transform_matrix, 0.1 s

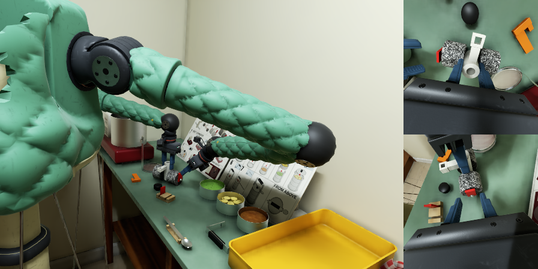R 544 -313 926, 21 66 -72, 95 -30 0, 42. L 577 -210 922, 0 0 -100, 32 95 0, 34. Base. Camera -616 -657 1442, 93 23 -27, 26 -96 7
right matrix: 0.219 0.952 0.213 0.544 0.685 -0.305 0.661 -0.313 0.695 0.001 -0.719 0.926; gripper: 0.042
left matrix: -0.949 0.316 0.002 0.577 0.316 0.949 0.002 -0.210 -0.001 0.003 -1.000 0.922; gripper: 0.034
base: 0.000 0.000 0.000

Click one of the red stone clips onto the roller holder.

right matrix: 0.218 0.953 0.211 0.541 0.685 -0.303 0.663 -0.323 0.695 0.000 -0.719 0.938
left matrix: -0.949 0.316 -0.002 0.577 0.316 0.949 -0.001 -0.210 0.001 -0.001 -1.000 0.922; gripper: 0.024
